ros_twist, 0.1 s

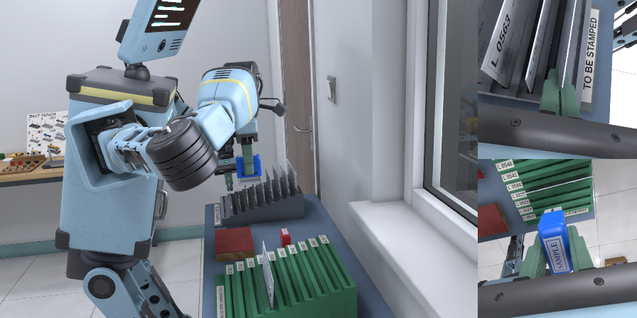R 321 -270 370, 1 1 -100, -1 -100 -1, 26. L 282 436 76, 3 -71 -71, -100 1 -5, 0. Base. Camera 260 -1280 681, 4 96 -27, 99 -6 -8

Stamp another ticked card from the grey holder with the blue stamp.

right_twist: {linear: {x: 0.000, y: 0.000, z: 0.000}, angular: {x: 0.00, y: 0.00, z: 0.00}}
right_gripper: {position: 0.000}
left_twist: {linear: {x: -0.006, y: -0.010, z: 0.107}, angular: {x: 0.00, y: 0.00, z: 0.00}}
left_gripper: {position: 0.000}
cmd_vel: {linear: {x: 0.000, y: 0.000}, angular: {z: 0.00}}
